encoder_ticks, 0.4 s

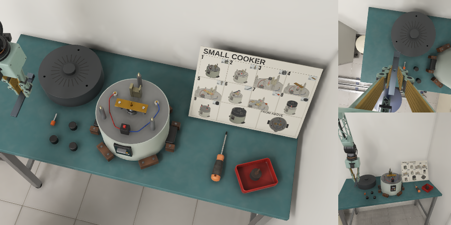R joints 3 35 118 1 26 -4, 701 -29 940, 2 1 -100, 0 -100 -1, 21. Torso joints 146. Base. Camera 168 -679 2141, 43 10 -90, 24 -97 0
2078,2450,3389,2058,2340,2006,21,146,0,0,2048

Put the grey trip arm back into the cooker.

2153,2407,3344,2050,2434,1939,0,146,0,0,2048
